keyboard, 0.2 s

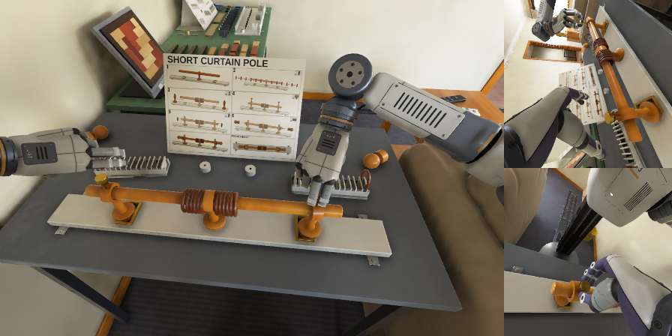R 139 400 309, 0 100 0, -45 0 -89, 18, tips 15 31 124, 24 64 125, 7 62 125, -10 43 56, -22 42 51. L -326 359 354, -10 74 66, -98 5 -20, 96, tips 15 11 123, 24 -106 124, 6 -101 126, -10 -40 66, -21 -39 59. Base. Camera 559, 0 72 69, 100 0 0

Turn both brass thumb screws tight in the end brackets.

R> x15 L> middle 1 -1 0
